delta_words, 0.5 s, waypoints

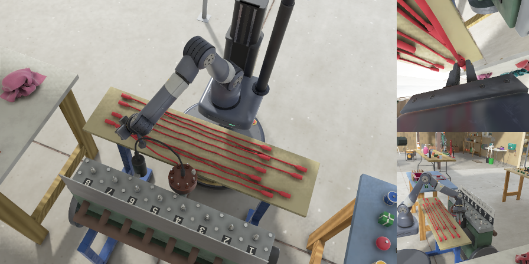R -272 1326 774, -49 78 39, -61 1 -79, 16. Base. Camera 1419, 4 87 50, 100 -4 0

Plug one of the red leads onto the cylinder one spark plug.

R right 89 up 62 near 47 tipnear 14 cw 23 tipright 12 close 16 B500500500
